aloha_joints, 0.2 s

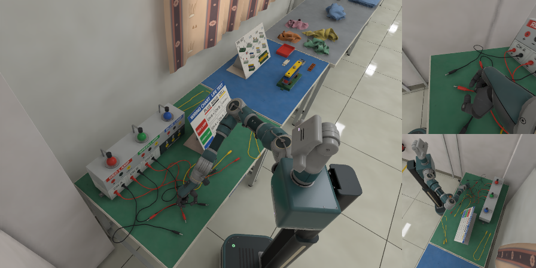R joints 66 62 -105 114 -136 20 -113, 438 -85 55, -17 45 -87, 95 32 -2, 10, tips 17 29 106, 17 66 108, 6 44 74, -10 41 66, -22 39 59. Torso joints 748. Base. Camera 403 467 1249, 0 -65 -76, -100 -5 5
[1.156, 1.075, -1.827, 1.997, -2.367, 0.353, -1.978, 0.11, 0.017, 0.029, 0.106, 0.017, 0.066, 0.108, 0.006, 0.044, 0.074, -0.010, 0.041, 0.066, -0.022, 0.039, 0.059, 0.748, 0.000, 0.000, 0.000]

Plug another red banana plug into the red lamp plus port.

[1.113, 1.043, -1.809, 1.968, -2.430, 0.335, -1.977, 0.11, 0.017, 0.029, 0.107, 0.017, 0.065, 0.108, 0.006, 0.044, 0.074, -0.010, 0.041, 0.066, -0.021, 0.039, 0.059, 0.748, 0.000, 0.000, 0.000]
